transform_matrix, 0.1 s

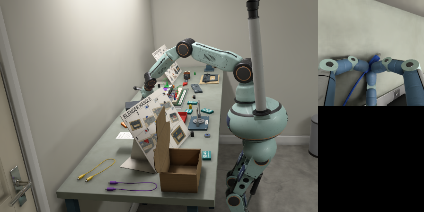R 672 -321 868, 33 -50 -80, -51 -81 29, 7, tips 0 -14 132, 8 5 130, -9 6 133. Base. Camera 72 1810 1629, 22 -91 -34, -98 -20 -9
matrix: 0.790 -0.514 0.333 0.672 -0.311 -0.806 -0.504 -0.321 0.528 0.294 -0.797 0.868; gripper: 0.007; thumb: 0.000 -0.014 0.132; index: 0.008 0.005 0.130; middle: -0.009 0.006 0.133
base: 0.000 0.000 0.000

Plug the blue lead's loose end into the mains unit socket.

matrix: 0.791 -0.514 0.333 0.673 -0.311 -0.806 -0.504 -0.321 0.527 0.295 -0.797 0.874; gripper: 0.000; thumb: 0.000 -0.009 0.130; index: 0.006 0.004 0.129; middle: -0.004 0.002 0.129
